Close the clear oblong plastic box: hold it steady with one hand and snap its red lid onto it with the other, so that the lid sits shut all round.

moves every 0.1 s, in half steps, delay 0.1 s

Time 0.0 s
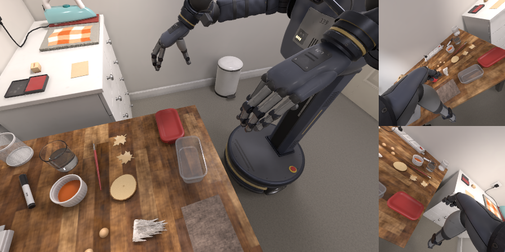C550 R485588399500600500404500471096t515488623i521606624m504606625r487607622l472604602e523573479 L539562314500600500596500528096t515512623i521394624m504394625r487393622l472396602e620555282

hold
Rt500499499i500502499
Rt500492497i500509496m500505498r500503499
Rt498485492i500517490m500512493r500509495l499505497
Rt500480487i500522484m500520486r500516490l499511492
Rt500484488i500517487m500515489r500517488l498518484
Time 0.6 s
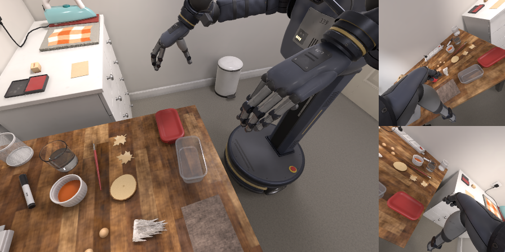C550 R485588399500600500404500471096t515481620i521612622m504611623r487610620l472605602e523573479 L539562314500600500596500528096t515512623i521394624m504394625r487393622l472396602e620555282

Rt499490490i500510490m500510491r500511491l499513487
Rt500496495m500506495r500507494
Rr500506495l499505494
Rt501499499i500500499l500503497
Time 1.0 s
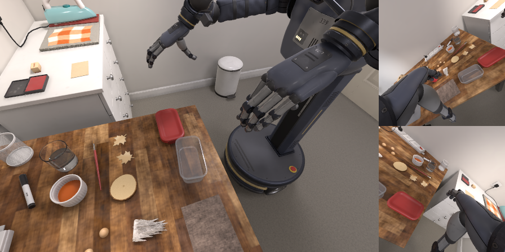C550 R485588399500600500404500471096t514464607i521630608m504628610r487627608l470622587e523573479 L539562314500600500596500528096t515512623i521394624m504394625r487393622l472396602e620555283

Rm500501499l500502498
Li501500500r500511501l500502501
Li502500500m501500500r500542494l502524507
Li502500500m502500500r502563467l506554496
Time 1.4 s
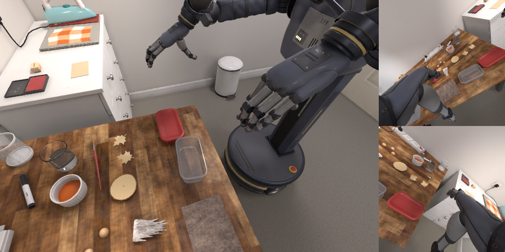C550 R485588399500600500404500471096t515464606i521629607m504630608r487631605l469625584e523573479 L539562314500600500596500528096t515512623i521394624m504394625r488396622l472396603e620555283

Lr503551448l507561468
Lr502524457l504537454
Ll502511463
Lr500500495l500500483
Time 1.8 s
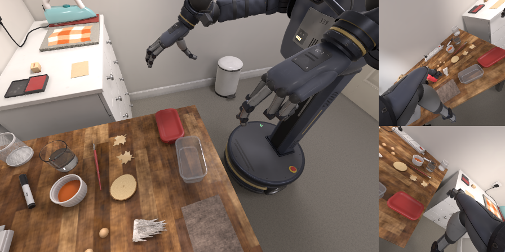C550 R485588399500600500404500471096t515464606i521630607m504630608r487631605l469625584e523573479 L539562314500600500596500528096t515512623i523394624m506394625r490460575l478462577e620555283

Rt500501501i500499501m500499501r500498501l500499501 Lr500499495l501500495
R498504493498500499500t500508507i500491508m500491508r500490508l502492509 L491510495504500501500r500500498l500500498
R497510481496500500500t500512510i500488510m500488510r500488510l502491510 L480524486512500502500r500500498
R493520467494500500500t500509508i500496504m500497503r500495504l501496504 L465546475522502504500r500500498
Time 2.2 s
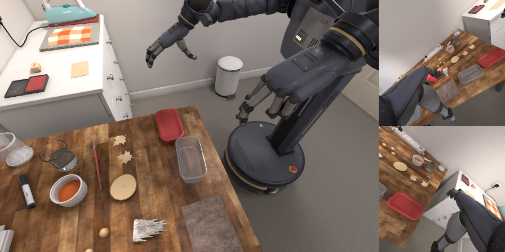C550 R485588399500600499404500471096t515465608i521627609m504628610r487628607l470623586e523573479 L539562314500600501596500528096t515512623i523394624m506394625r490460568l479461560e620555282

R492530454492500499500t500506504i500497501m500499500r500496503l501497503 L451564466531504508500r500500498
R491536447490500498500t500497498i500497502m500497502r500498502 L444576461537504510500r500499499
R491540447487500499500t500498498r500497502l500499501 L444580461539502511500
R491540451487500499500t500500499 L445584466537502510500
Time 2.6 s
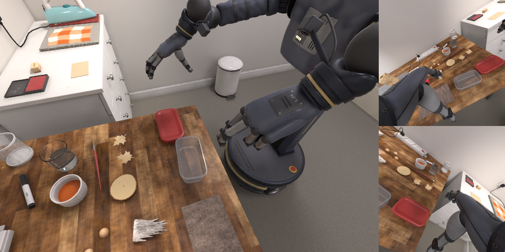C550 R483594390501600494404499471096t515475616i521620615m504622615r487620614l472616594e523577473 L529575308496597522597499526096t515512623i523394624m506394625r490460566l478461560e625561282

R491542456487500499500t500503502 L446586468537502510500
R491546458487500499500t500508504i500495502m500497501 L449590471537502510500
R492550460487500499500t501518507i500490504m500494502 L453592473537502510500
R493554463487500499500t501500500i500501499m500501500 L459596478536502512500
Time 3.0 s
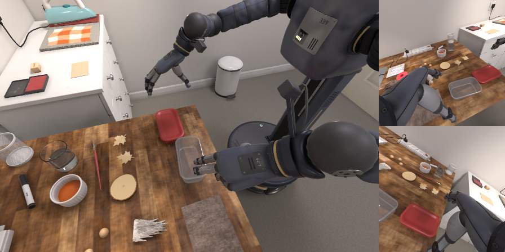C550 R481603379502599485404498472096t515476616i521616618m504618618r487618614l472615594e525582468 L517593302490587548597498524096t515512623i523394624m506394625r490460566l478461560e624570283

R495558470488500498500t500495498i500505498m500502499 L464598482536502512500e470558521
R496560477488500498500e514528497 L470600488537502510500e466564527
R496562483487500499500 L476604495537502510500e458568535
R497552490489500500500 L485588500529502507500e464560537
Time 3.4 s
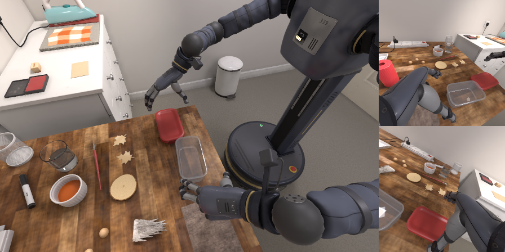C550 R480615372504597476404497472096t515478617i521617617m504617618r487618614l472615594e528589465 L509613299485569571598499521096t515512623i523394624m506394625r490460566l478461560e617583288

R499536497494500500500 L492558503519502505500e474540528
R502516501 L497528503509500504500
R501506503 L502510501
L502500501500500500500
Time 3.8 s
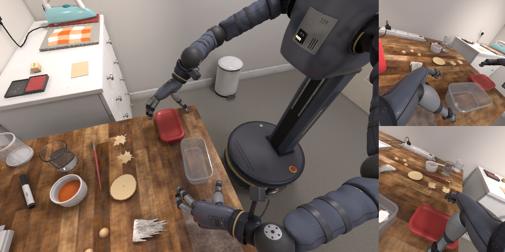C550 R480624370504596471404495472096t515477617i521618617m504618618r487618614l472615594e530593466 L506627300483556581598500520096t515512623i523394624m506394625r490460566l478461560e611592294

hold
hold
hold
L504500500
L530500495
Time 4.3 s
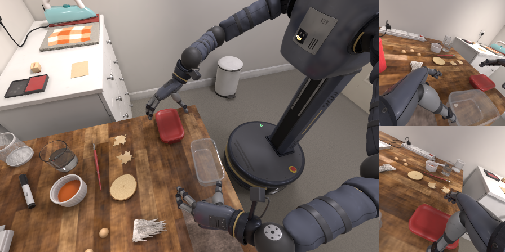C550 R480624370504596471404495472096t515477617i521618617m504618618r487618614l472615594e530594466 L507627300483556581598500520096t515512623i523394624m506394625r490460566l478461560e611592294

L556502488
L562500485
L551500490
R500500500 L528500494
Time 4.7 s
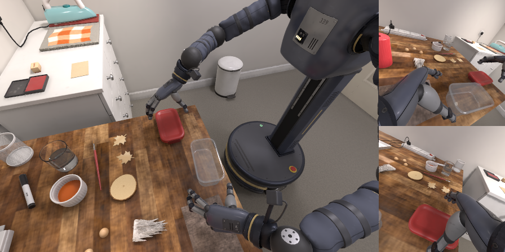C550 R480624370504596471404495472096t515477617i521618617m504618618r487618614l472615594e530594466 L516627298483556581598500520096t515512623i523394624m506394625r490460566l478461560e621592292

L509502499
hold
hold
hold
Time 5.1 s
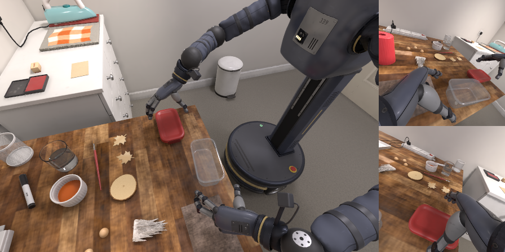C550 R479624370504596471404495472096t515477617i521618617m504618618r487618614l472615594e530594466 L520627297483556581598500520096t515512623i523394624m506394625r490460566l478461560e624591291

R501510503498500499500 L498508512
R499524502 L494518526
R499540504 L492528542
R499548504t500501501i500495503m500497503r500496503l500496503 L489534551500498500500t500496501i501507501m500504500
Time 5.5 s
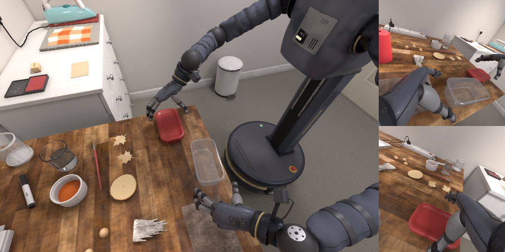C550 R479627371504595470404495472096t515477617i521618617m504618618r487618614l472615594e531595466 L519630301483556581598500520096t515512623i523394624m506394625r490460566l478461560e624592291

R499548504t500505503m500496503l500495504 L489536551i501508501m500505500
R499540502499500502500i500494503m500495503r500495503l500495504 L491530546t500496501i500507501m500505500e498512506
R500528500i500495503m500494503r500495503l500495504 L494522532t500493501i500505500m500505500
R500516500m500495503r500495503l500495503 L497512518i500505500m500505500
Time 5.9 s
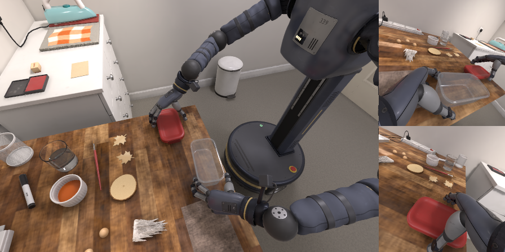C550 R479637371504595470404495472096t515481619i521612620m504613621r487614618l472610598e534599467 L517637311483556581598500521092t515508624i524403626m506399625r490460566l478461560e625596293

R500506500i500497503m500496503r500495503l500494504 Li500504500m500505500
Rt500503502i500495502m500495502r500495502l500495503 Lt500497500i500505500m500505500
Rt500504502i500495502m500495501r500495501l500498502 L500498500t500497500i500505500m500505500
Rt500505503i500496502m500495501r500495501l501498501 Lm500505500
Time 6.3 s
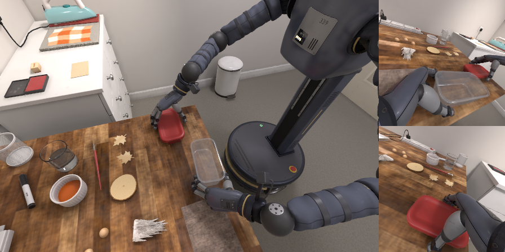C550 R479638371504595470404495472096t515483621i521607623m504607625r488607621l472603603e534600467 L516638313483556581598500521079t515501625i524409625m506405625r490460566l478461560e625597294

Rt500505502m500495500r500494500 Lt500497500i500505500m500505500
Rt500505502i500498501m500494500r500494500l500496502 Lt500502500i500499500m500505500
Rt500504502i500497501m500495500r500495500l500495502 Li500499500m501505500
Rt500499500i500495501m500494501r500494500l499499500 Lm501505500
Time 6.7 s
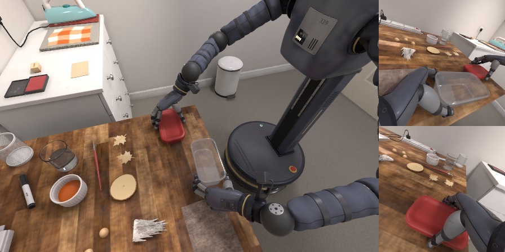C550 R479638371503595470404495472096t515487623i521604625m504600625r488600621l473599605e534600467 L516638313483556581598500521075t515501625i524410625m506412625r490460566l478461560e625597294

Rm500499500r500494500 Lt500501500m500505500
Ri500496500r500499500 Lt500498500i500502500m500501500
Ri500496500 Lt500490501i500505500m500503499r500500498l501500498
Rt499504501i501500500r500499500l499500500 Lt500483501i499508500m500505499r500500497
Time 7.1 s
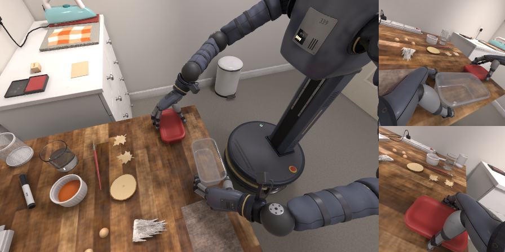C550 R479638371503595470404495472096t516484622i521598626m504599625r488597621l473597606e534600467 L516638313483556581598500521075t515503625i524411625m506414625r490460566l478461560e625597294

Rt499510503i500499500m500498500l500498501 Lt501484501m500507499l501500497
Rt500516504i500496501m500496500r500497501 Lt501484501i499508500m500509499r500500497
Rt500519505i500493502m500495501r500497501 Lm500510499r500500497l501500497
R500488500t499518504r500496501 L497500501r500500497
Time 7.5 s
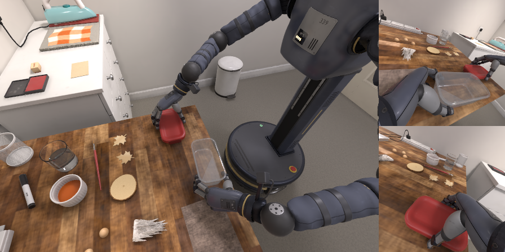C550 R479638371503595470404495472096t516487623i521598626m504598625r487597621l473597606e534600467 L516638313483556581598500521071t515500625i523413625m506414625r490460563l479461556e625597294

R500472500i500492502r500497500 Li500508500r500500497l500500498
R500442500497502503500t498516504m500495500 L495500502r500500497l500500498
R503418497496502505500t497516503i500491501e483472506 L493500502
R512410485496502505500e480466496 L492500503r500499497l500499498
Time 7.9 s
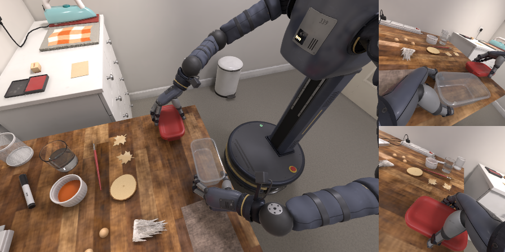C550 R479629371502595469404493473096t517487623i521599626m504598626r487597621l473597606e533598467 L515638313483556581598500521071t515500625i524413625m506415625r490460559l479461553e624597294

R522416472497502503500 L493500502
R535436454497502503500 L491500501
R546456438496502505500 L491500501
R554476429496502505500 L492500503r500499499l500499499
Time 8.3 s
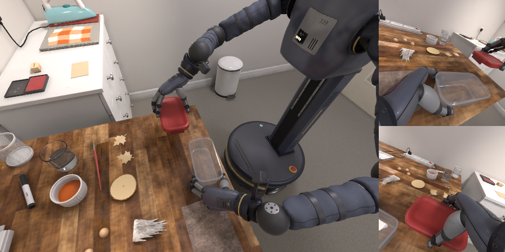C550 R485614363499594466404489474094t516488623i521598626m504597626r487597621l472597606e530592463 L514638313483556581598500521071t515500625i524413625m506415625r490459557l479460552e622598294

R555488425496502505500 L493500502
R555498425 L493500502
R557506426496500505500e517496440 Lr499498499l500499500
R557510426496502505500e508478445
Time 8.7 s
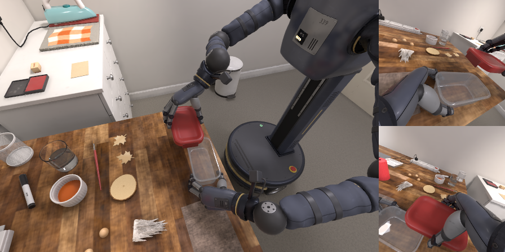C550 R497611347495593464404486476094t516488623i521598626m504597626r487597621l472597606e533593450 L512638313483556581598500521071t515500625i524413625m506415625r490458556l478459551e621598295

R554514429496502505500e501462447
R549520435496502505500e502460451
R540522447e504464457
R526520465497500501500e505478470
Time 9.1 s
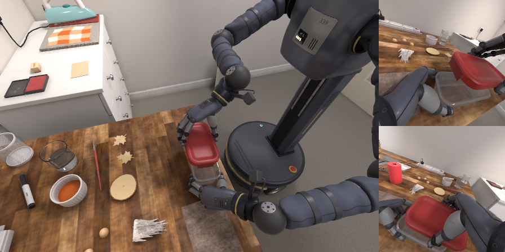C550 R508615332491592462404482478094t516488623i521598626m504597626r487597621l472597606e534586438 L512638313483556581598500521071t515500625i524413625m506415625r490457556l478458551e620598295

R514514480e505488483
R507508494e501494492
R503502499500500500500
Rt497516504r501496500l500498501
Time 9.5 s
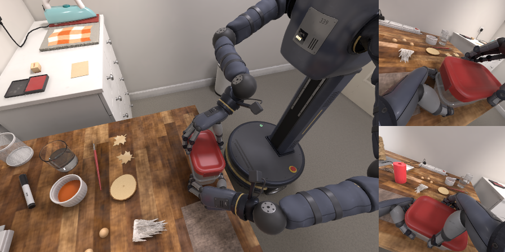C550 R511618328491592461404481478094t516488623i521598626m504597626r487597621l472597606e535583434 L512638313483556581598500521071t515500625i524413625m507415625r490457556l478458551e620598295

hold
hold
hold
R501510503501504503500
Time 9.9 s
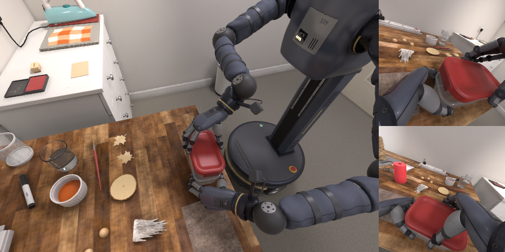C550 R511618328491592461404481478096t515487622i521598626m504597626r488596621l472597606e535583434 L512638313483556581598500521071t515500625i524413625m507415625r490457556l478458551e620598295

R503522503503506503500e502498494
R504524501e500492494
R501516498e500492496
R500510494e501494492
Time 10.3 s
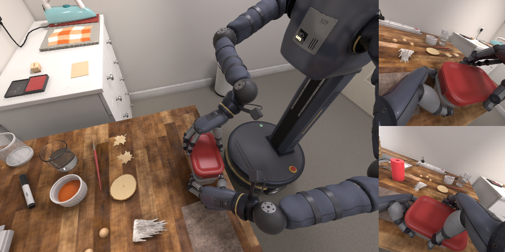C550 R511622328488592462404480480096t515487622i521598626m504597626r488596621l472597606e535582433 L512638313483556581598500521071t515500625i524413625m507415625r490457556l478458551e620598295

R502504490502500501500
R501504492508500501500
R501506496512502502500
R502506501
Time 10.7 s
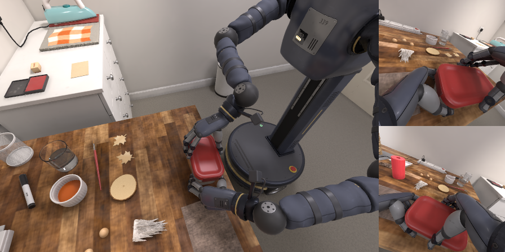C550 R511623327488593466404480480096t515487622i521598626m504597626r488596621l472597606e536581430 L512638313483556581598500521071t515500625i524413625m507415625r490457556l478458551e620598295

R499506504504500501500
R490504503
R486502499501500498500t499517504i500493501m501496500r500496501
R487504499501500492500
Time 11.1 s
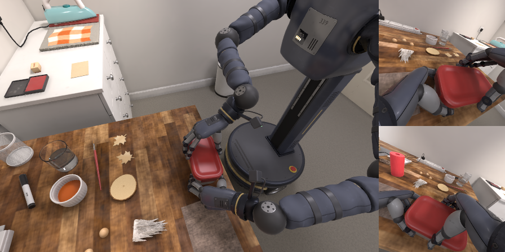C550 R510625327487594469404480479096t515486622i521598626m504597626r488596621l472596606e537581429 L512638314483556581598500521071t515500625i524413625m507415625r490457556l478458551e620598295

R490508503504500484500
R491510507505500483500i500494501r500498500l500498501
R493510506504502484500
R499508497502502490500
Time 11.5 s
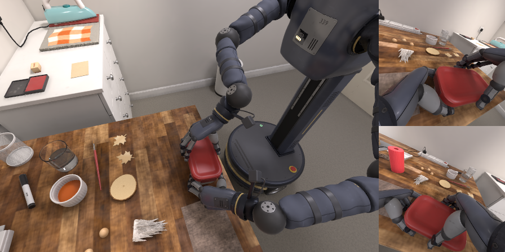C550 R509626327497596471403491479095t516487623i521597626m505597625r488596622l472596607e537581428 L512638314483556581598500521071t516500625i524413625m506414625r490457556l478458551e620598295

R502506490
R504504495
R505500504
hold
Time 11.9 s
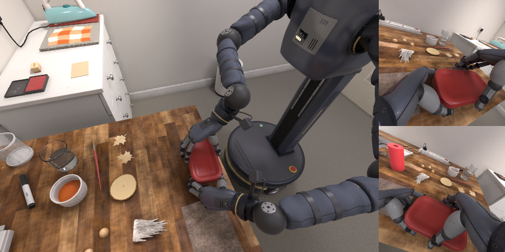C550 R509627327500596471402494479095t515487623i521597626m504597625r487597621l473596607e539581427 L512638313482556581598500521071t515500625i524413625m506414625r490457556l478458551e620598295

R500500504
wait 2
Rt499520504i499490502m499495500r500496501l500497501
R500504500t500533505i499483502m499491500r500494501
R500510500t500539504i499480502m500489500
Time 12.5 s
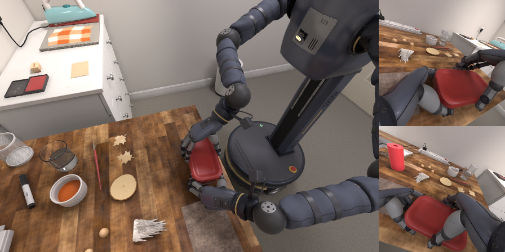C550 R510627327500596471402494479095t516488623i521598626m504597625r487597622l473596607e538581428 L512638314483556581598500521071t515500625i524413625m507414625r490457556l478458551e620598295

R500514500t499539504l500498501
R499518502l500497501
R499522502i500480502l500499501
R499526502l500498501
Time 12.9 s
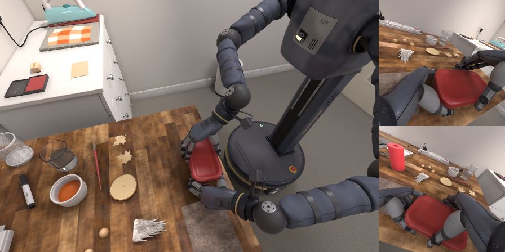C550 R510628327500596471402493479094t517489623i521598626m504597625r487597622l473596606e538581428 L512638314483556581598500521071t515500625i524413625m506414625r490457556l478458551e620598295

R499530502t497539504r501494500l500496502
R497532501t499541503r500495500l499500500
R498536499i499480502l500498501e505506498
R498542499
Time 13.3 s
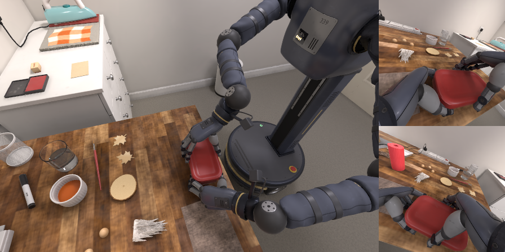C550 R510628327499596471403493479094t517488623i521598626m504597625r488597621l473597606e539582428 L512638314482556581598500521071t515499625i524413625m506414625r490457556l478458551e620598295

R497546501
R497548501
R497504497501500498500 L497504497
R496502499r500494501l499498501
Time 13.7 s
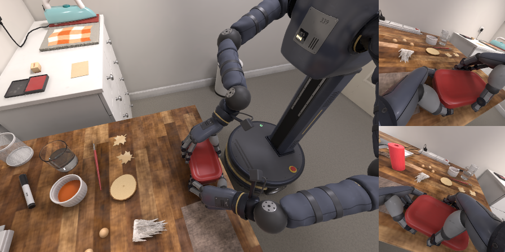C550 R510629327499595470403492479093t518489623i521599626m504597625r487597621l473599605e539582428 L512638314482556581598500521071t514499625i524412625m506414625r490457556l478458551e620598295

hold
hold
hold
hold
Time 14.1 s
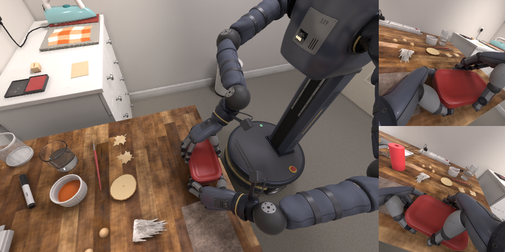C550 R510629327499596470403493478093t518490624i521599626m504598626r487597621l473598605e538582428 L512638313482556581598500521071t516499625i524413625m507414625r490457556l478458551e620598295

R499502502501502498500t499530504i500485502m500491500r501496501 L501500498t500489500i499507500m500507499
R499498502t499510502i500495501m500497500r500499500l500499500 L500500496t500496500i500502500m500502500
R499498502t500499499i500501500m500501500r500501500l500501500 Lt500501500i500499500m500499500
Rt500498499i500502500m500502500r500502500l500502499 L501498496t500502500i500498500m500498500
Rt499497498i500503500m500503500r500504500l499503498 Lt499503501i500496500m500496500
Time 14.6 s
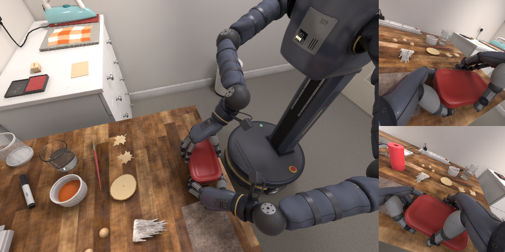C550 R510628327500596471402493479096t519489623i521600625m504599625r487598622l473598606e538581428 L512638313483556581598500521073t516501625i524412625m507414625r490457556l478458551e620598295

Rt499496498i500503500m500504500r500504500l500504498 L501498498t500504500i500496500m500495500
R500488500t498490495i500514493m500516494r500515495l500512492e496488500 L501494492t500508498i499488500m500483500r500502504l501502503
R502474501t497488494i500510494e489472500 L504484480t500507498i499488500m500483500r500501503l500501503
R502450505t496493496i500512493m500513494r500512495e481458503 L509470461t500506498r500502507l501502505
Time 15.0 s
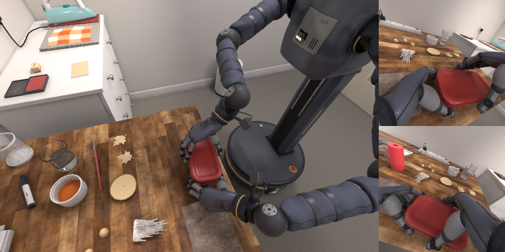C550 R510627327500596471402493479096t518483620i521605624m504605625r487605621l473605602e538580428 L512638312483556581598500521085t516506625i524405626m507406626r490457557l478459552e620597295

R504432512t499498498r500507496e479458511 L514458443i500496498r500500504l500501503
R509426521t500501500l499504497e476456518 L514450437t500502500r500500504l500500502
R514430531e471446525 L513446439r500500502l500500502
R519438544l499504497e470456540 L513446439r500500502
